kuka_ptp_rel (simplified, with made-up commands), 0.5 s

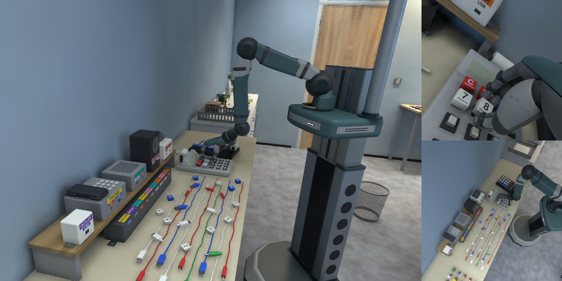R joints 30 62 125 -57 8, 480 -215 853, 24 -4 -97, 79 -58 22, 20, tips 16 27 125, 24 62 125, 7 62 126. Torso joints 776. Base. Camera 846 963 1373, -29 -90 -32, -96 29 5

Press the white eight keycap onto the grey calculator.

PTP_REL {A1 -0.22, A2 -1.48, A3 1.01, A4 1.84, A5 -1.33}
GRIP(37.6)
SET_thumb({thumb_x -2.1, thumb_y -7.1, thumb_z 0.2})
SET_index({index_x 0.2, index_y 12.8, index_z 0.2})
SET_middle({middle_x 0.1, middle_y 12.4, middle_z 0.2})
